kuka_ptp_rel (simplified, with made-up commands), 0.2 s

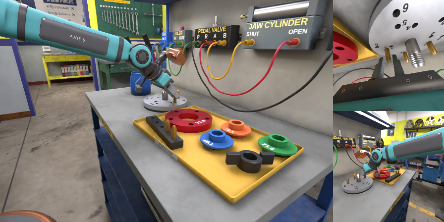R joints -9 0 106 0 30 1, 796 117 63, 68 11 -72, -15 99 1, 23. Camera 503 -564 262, 33 88 -34, 93 -36 0

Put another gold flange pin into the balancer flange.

PTP_REL {A1 0.50, A2 -1.35, A3 -1.76, A4 -0.13, A5 3.16, A6 0.18}
